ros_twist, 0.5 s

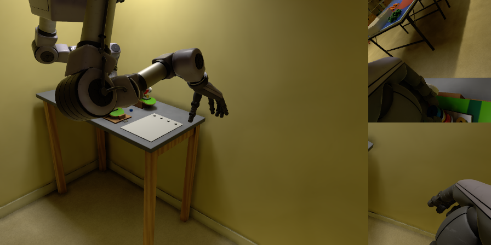R 307 -330 1006, 0 0 -100, 100 0 0, 96, tips 15 -12 123, 26 105 124, 5 106 125, -16 106 122, -40 102 103. L 243 307 877, 0 -1 -100, 56 83 0, 10, tips 15 -33 124, 22 -60 125, 5 -57 125, -12 -42 56, -28 -40 51. Base. Camera -280 -875 1348, 61 67 -43, 76 -64 8

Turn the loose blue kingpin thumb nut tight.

right_twist: {linear: {x: 0.000, y: 0.000, z: 0.000}, angular: {x: 0.00, y: 0.00, z: 0.00}}
right_gripper: {position: 0.096}
right_thumb: {thumb_x: 0.000, thumb_y: 0.000, thumb_z: 0.000}
right_index: {index_x: 0.000, index_y: 0.000, index_z: 0.000}
right_middle: {middle_x: 0.000, middle_y: 0.000, middle_z: 0.000}
right_ring: {ring_x: 0.000, ring_y: 0.000, ring_z: 0.000}
right_little: {little_x: 0.000, little_y: 0.000, little_z: 0.000}
left_twist: {linear: {x: -0.003, y: 0.002, z: -0.001}, angular: {x: 0.00, y: 0.00, z: 1.06}}
left_gripper: {position: 0.013}
left_thumb: {thumb_x: -0.003, thumb_y: 0.025, thumb_z: 0.008}
left_index: {index_x: 0.002, index_y: -0.019, index_z: 0.005}
left_middle: {middle_x: 0.000, middle_y: -0.012, middle_z: 0.005}
left_ring: {ring_x: 0.000, ring_y: -0.001, ring_z: 0.000}
left_little: {little_x: 0.000, little_y: 0.000, little_z: 0.000}
cmd_vel: {linear: {x: 0.000, y: 0.000}, angular: {z: 0.000}}
